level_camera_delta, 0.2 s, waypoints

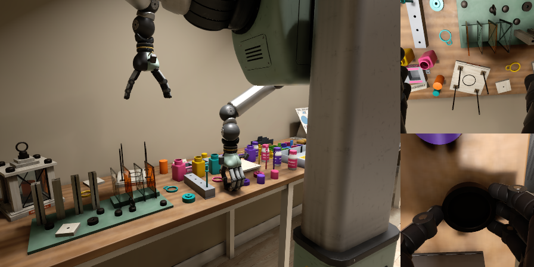R 122 400 922, 0 100 0, 52 0 -86, 54, tips 0 -34 144, 23 31 146, 0 37 147, -23 29 146. L -193 6 842, 0 100 -1, -91 0 -43, 126, tips 0 76 145, 23 -74 147, 0 -74 147, -23 -74 147. Base. Camera 426, 0 18 98, 100 2 0

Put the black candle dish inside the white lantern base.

R500463500500500500485t500512497i500493499m500486498r500496499 L500500500 B500500500
